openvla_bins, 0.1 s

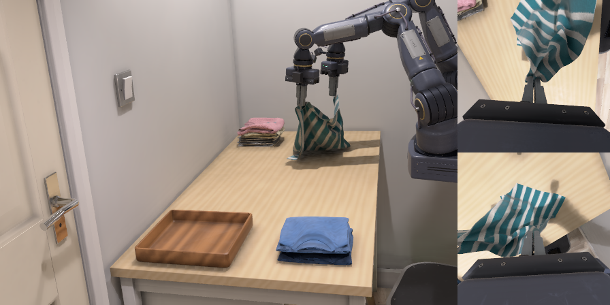R 395 -227 2033, -1 95 32, 74 -21 64, 2. L 257 -179 1906, -1 95 32, 81 19 -55, 3. Base. Camera 634, -8 -96 -28

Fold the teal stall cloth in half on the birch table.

124 122 124 129 120 127 4 128 123 118 128 120 127 5 128 128 128
